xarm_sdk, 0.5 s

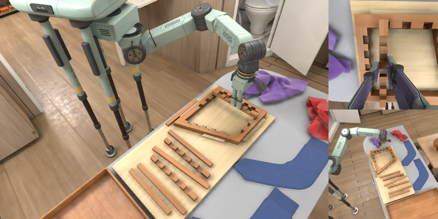R 764 -83 71, -1 1 -100, -38 -93 0, 17. Camera 783 -760 735, -33 59 -74, 91 41 -9
arm.set_servo_cartesian([764.0, -82.8, 71.5, -179.9, 0.8, -22.3])
arm.set_gripper_position(120)

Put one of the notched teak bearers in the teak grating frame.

arm.set_servo_cartesian([761.8, -85.5, 66.1, -180.4, 0.9, -22.8])
arm.set_gripper_position(3)
